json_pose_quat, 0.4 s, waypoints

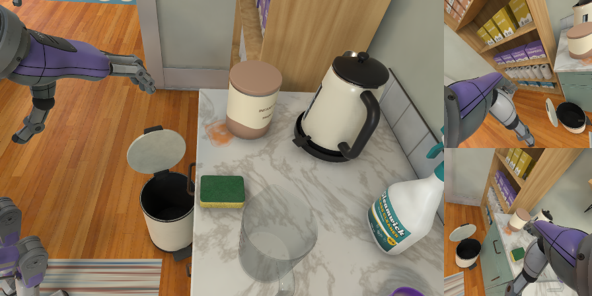R 353 -439 1159, 0 1 -100, 100 -2 0, 96, tips 15 -36 106, 21 130 107, 4 131 108, -13 131 104. L 484 -29 1151, 0 0 -100, -100 0 0, 96, tips 15 12 123, 21 -106 124, 4 -106 125, -13 -107 122. Camera 253 -762 1448, 50 41 -76, 69 -72 6
{"right": {"position": [0.353, -0.439, 1.159], "rotation": [0.004, -0.713, -0.701, -0.006], "gripper": 0.096, "thumb": [0.015, -0.036, 0.106], "index": [0.021, 0.130, 0.107], "middle": [0.004, 0.131, 0.108], "ring": [-0.013, 0.131, 0.104]}, "left": {"position": [0.484, -0.029, 1.151], "rotation": [0.000, 0.708, -0.706, 0.000], "gripper": 0.096, "thumb": [0.015, 0.012, 0.123], "index": [0.021, -0.106, 0.124], "middle": [0.004, -0.106, 0.125], "ring": [-0.013, -0.107, 0.122]}}

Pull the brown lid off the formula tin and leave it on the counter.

{"right": {"position": [0.397, -0.475, 1.133], "rotation": [0.041, -0.749, -0.659, -0.059], "middle": [0.004, 0.130, 0.108]}}
